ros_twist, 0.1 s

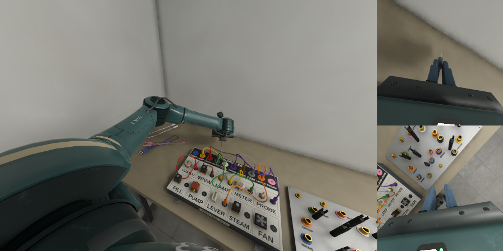R 350 -229 187, 24 -10 -97, -40 -92 -1, 22. L 659 282 73, 58 30 -76, 51 -86 6, 11. Base. Head 40 34. Camera 97 57 539, 63 53 -56, 64 -76 0

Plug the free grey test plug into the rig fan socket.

right_twist: {linear: {x: 0.000, y: 0.000, z: 0.000}, angular: {x: 0.00, y: 0.00, z: 0.00}}
right_gripper: {position: 0.022}
left_twist: {linear: {x: 0.001, y: 0.000, z: 0.176}, angular: {x: 0.00, y: 0.00, z: 0.00}}
left_gripper: {position: 0.000}
cmd_vel: {linear: {x: 0.000, y: 0.000}, angular: {z: 0.00}}
head: {pan: 0.00, tilt: 0.00}
